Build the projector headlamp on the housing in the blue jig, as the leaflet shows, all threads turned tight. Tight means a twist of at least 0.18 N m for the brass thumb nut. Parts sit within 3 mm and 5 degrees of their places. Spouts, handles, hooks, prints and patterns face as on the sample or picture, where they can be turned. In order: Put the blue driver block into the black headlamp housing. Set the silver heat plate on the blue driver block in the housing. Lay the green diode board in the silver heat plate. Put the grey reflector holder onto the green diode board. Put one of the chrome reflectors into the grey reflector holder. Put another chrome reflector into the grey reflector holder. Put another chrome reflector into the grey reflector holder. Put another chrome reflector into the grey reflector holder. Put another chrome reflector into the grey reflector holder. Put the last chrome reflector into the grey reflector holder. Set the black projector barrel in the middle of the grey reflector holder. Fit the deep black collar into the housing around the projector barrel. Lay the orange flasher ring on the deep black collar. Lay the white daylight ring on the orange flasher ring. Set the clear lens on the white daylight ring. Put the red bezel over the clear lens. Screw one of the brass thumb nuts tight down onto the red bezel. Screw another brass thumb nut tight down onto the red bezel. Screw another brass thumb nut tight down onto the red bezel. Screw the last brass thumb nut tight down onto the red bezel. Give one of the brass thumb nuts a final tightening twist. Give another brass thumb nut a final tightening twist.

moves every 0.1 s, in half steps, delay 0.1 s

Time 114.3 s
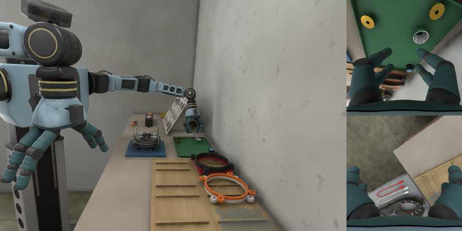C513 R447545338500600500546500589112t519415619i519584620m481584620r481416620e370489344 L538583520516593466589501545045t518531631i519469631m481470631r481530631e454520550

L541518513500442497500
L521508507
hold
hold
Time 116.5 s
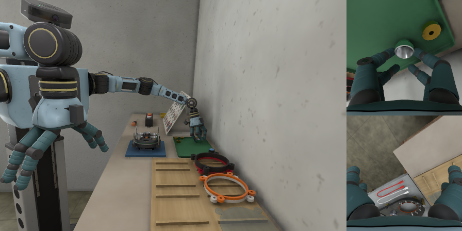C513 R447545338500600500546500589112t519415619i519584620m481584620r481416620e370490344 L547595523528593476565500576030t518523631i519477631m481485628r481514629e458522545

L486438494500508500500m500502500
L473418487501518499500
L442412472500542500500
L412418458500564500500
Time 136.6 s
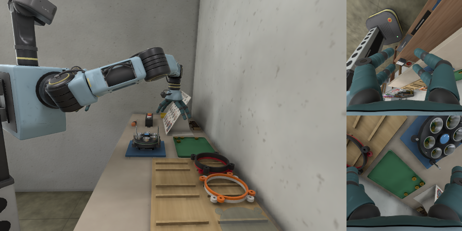C513 R506556482500600500426500567112t519412618i519589617m481589617r481411617e484496408 L374559531519594473581501559036t518526630i519474631m481474631r481526631e291516526

R605576404500538500500 L660476518506484500500
R605576404500538500500 L658478519506484500500
R603576403499538499500e515552463 L658478519507484502500
R605576404499538499500 L658478519507482502500
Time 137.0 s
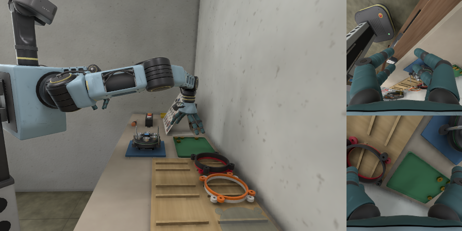C513 R521567469499600501439499580112t519412618i519589617m481589617r481411617e486502401 L396556534519595476576501564036t518526630i519474631m481474631r481526631e308514532

R602574404499538499500 L657478518506482503500
R599572407499538499500 L651478518504484501500
R592566414499534499500 L641480516504486501500
R576554429499528499500 L616484513506488500500
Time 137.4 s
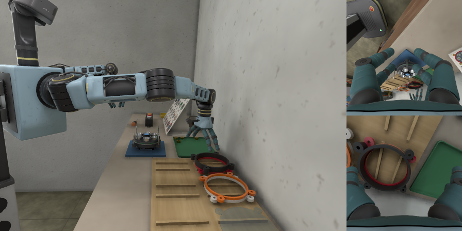C513 R538579455499600500457499590112t519412618i519589617m481589617r481411617e488509397 L421553538519596480571501571036t518526630i519474631m481474631r481526631e333511534

R557540447500522497500 L588488510506490500500
R533522468 L551492506
hold
hold
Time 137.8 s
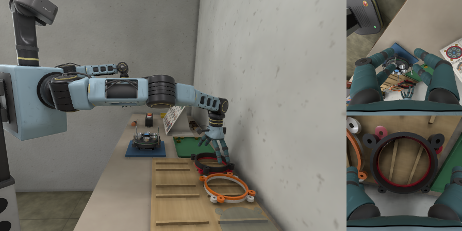C513 R548586446500600500468500595112t519412618i519589617m481589617r481411617e489514399 L436551539519597482567501574036t518526630i519474631m481474631r481526631e351509529

hold
hold
hold
hold
hold
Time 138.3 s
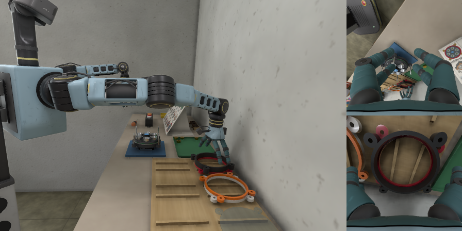C513 R548586446500600500468500595112t519412618i519589617m481589617r481411617e488515399 L436551540519597483567500574036t518526630i519474631m481474631r481526631e352509528

R494498500 L494498500
R493496501 L493498501
hold
hold
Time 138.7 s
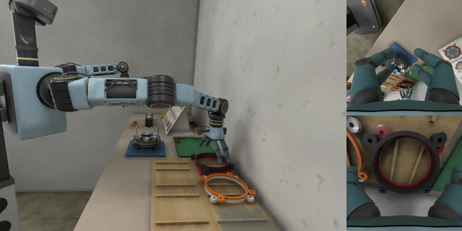C513 R548586446500600500468500595112t519412618i519589617m481589617r481411617e489514399 L435551540519597483567500574036t518526630i519474631m481474631r481526631e351509529

hold
R497514500
R497532500
R497542500
R496542499t500507504i500493504m500494504r500507504
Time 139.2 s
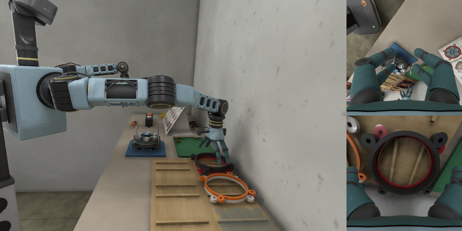C513 R548587446500600500468500595112t519412618i519589617m481589617r481411617e489515400 L435551540519597483567500574036t518526630i519474631m481474631r481526631e351508529

R496528499500500500500t500513508i500487508m500488508r500513508
Rt500512508i500487508m500488508r500513508
Rt500504502i500490506m500489506r500510506
Ri500496502m500499500r500501501
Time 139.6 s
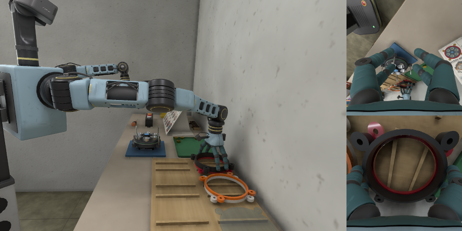C513 R548593446500600500468500595112t519420623i519582621m481582622r481419622e489518401 L435551540519597483567500574036t518526630i519474631m481474631r481526631e351508529

Rt500506503i500491505m500494503r500507504
Rt500511505i500485507m500488506r500514506
hold
R496498499i500484507
R497486500
